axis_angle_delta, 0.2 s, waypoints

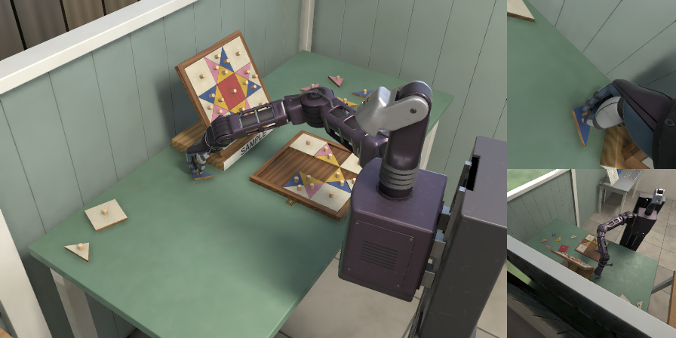R 638 -265 26, 0 0 -100, 98 -19 0, 4, tips 13 31 105, 20 46 106, 5 49 105, -8 34 54, -18 33 49. Base. Camera -9 779 1011, 32 -71 -63, -91 -41 1

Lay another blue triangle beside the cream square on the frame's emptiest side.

position: -0.5 0.2 1.9; gripper: 0.0; thumb: 0.1 0.7 -0.2; index: -0.1 -0.4 -0.1; middle: 0.0 -0.3 -0.1; ring: 0.0 0.0 -0.2; little: 0.0 0.0 -0.1
